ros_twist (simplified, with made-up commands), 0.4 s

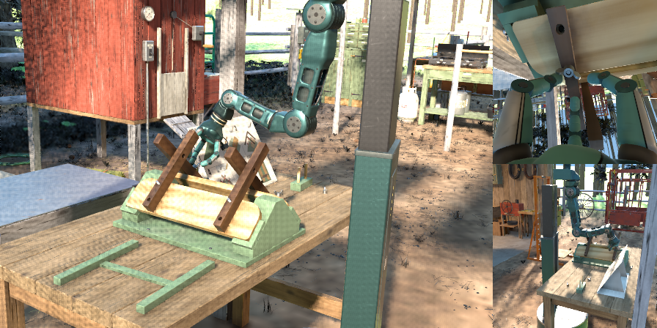R 474 53 172, 17 69 -70, -63 62 46, 46, tips 0 -31 153, 28 16 152, -27 16 152. Base. Camera -315 1778 641, 32 -91 -25, -94 -34 4

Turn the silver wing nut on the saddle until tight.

twist: {linear: {x: -0.052, y: -0.032, z: -0.045}, angular: {x: -0.10, y: -0.38, z: 0.39}}
gripper: {position: 0.046}
thumb: {thumb_x: 0.000, thumb_y: 0.000, thumb_z: 0.000}
index: {index_x: 0.000, index_y: 0.000, index_z: 0.000}
middle: {middle_x: 0.000, middle_y: 0.000, middle_z: 0.000}
cmd_vel: {linear: {x: 0.000, y: 0.000}, angular: {z: 0.000}}
